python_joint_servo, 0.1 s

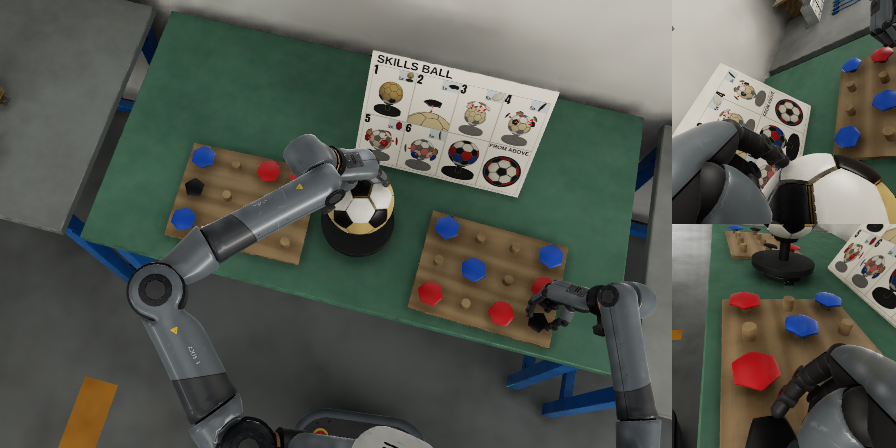R joints 7 63 -8 95 103 -81 -32, 455 -357 829, -40 23 -89, 64 76 -9, 18, tips 16 23 124, 26 69 125, 6 44 75, -13 40 67. L joints 88 62 -79 96 108 -50 -13, 638 85 1030, 2 0 -100, -48 88 -1, 62, tips 17 7 123, 28 -100 125, 6 -44 75, -13 -40 66. Torso joints 628. Base. Camera 103 66 2334, 32 4 -95, 13 -99 0
right.servo_j([0.117, 1.107, -0.134, 1.663, 1.793, -1.413, -0.559])
right.gripper.move(0.018)
right.move_thumb(0.016, 0.023, 0.124)
right.move_index(0.026, 0.069, 0.125)
right.move_middle(0.006, 0.044, 0.075)
right.move_ring(-0.013, 0.040, 0.067)
left.servo_j([1.544, 1.086, -1.377, 1.668, 1.882, -0.870, -0.228])
left.gripper.move(0.062)
left.move_thumb(0.017, 0.007, 0.123)
left.move_index(0.028, -0.100, 0.125)
left.move_middle(0.006, -0.044, 0.075)
left.move_ring(-0.013, -0.040, 0.066)
torso.move(0.628)
base.move(0.000, 0.000, 0.000)

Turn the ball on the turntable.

right.servo_j([0.120, 1.104, -0.138, 1.659, 1.791, -1.412, -0.561])
right.gripper.move(0.008)
right.move_thumb(0.017, 0.031, 0.122)
right.move_index(0.025, 0.062, 0.124)
right.move_middle(0.006, 0.044, 0.073)
right.move_ring(-0.013, 0.040, 0.065)
left.servo_j([1.557, 1.106, -1.426, 1.724, 1.786, -0.816, -0.053])
left.gripper.move(0.061)
left.move_thumb(0.017, 0.006, 0.123)
left.move_index(0.029, -0.099, 0.125)
